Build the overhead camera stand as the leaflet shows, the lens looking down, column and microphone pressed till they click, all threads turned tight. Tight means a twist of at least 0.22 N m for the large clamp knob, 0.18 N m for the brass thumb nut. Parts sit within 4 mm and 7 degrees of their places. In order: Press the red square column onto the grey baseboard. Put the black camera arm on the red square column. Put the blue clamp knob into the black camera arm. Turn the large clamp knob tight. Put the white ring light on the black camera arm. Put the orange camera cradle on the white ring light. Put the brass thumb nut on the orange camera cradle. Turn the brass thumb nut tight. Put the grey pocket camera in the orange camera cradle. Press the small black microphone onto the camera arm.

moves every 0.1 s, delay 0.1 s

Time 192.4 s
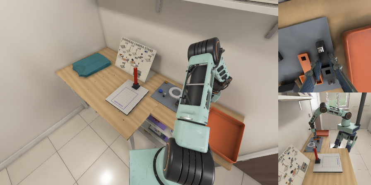C551 R615681364494599491578499438023e558555343

R498479503500496500500
R492478511500490500500
R484483521500483500500
R474484531500475500500
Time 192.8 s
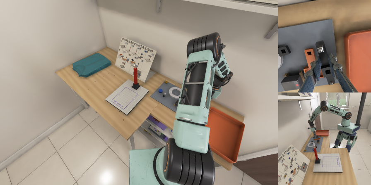C551 R613674367495599491585499447023e555551342

R466483537500470500500
R460482539500467500500
R457483537500467500500
R455482536500466500500
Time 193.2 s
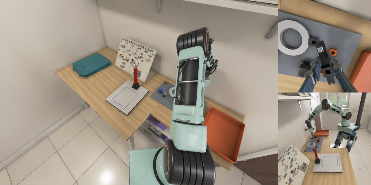C551 R597666383500599489600499491023e545547343

R454482534500466500500
R453482532500466501500
R452481530500466501500
R451480528500466500500
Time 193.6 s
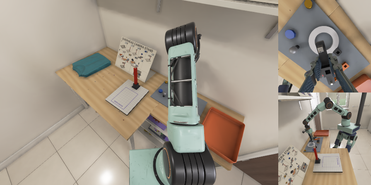C551 R577659397505599490591499541023e534544342

R449479526501466500500
R449479524500466501500
R450478522500467501500
R449477520500467500500
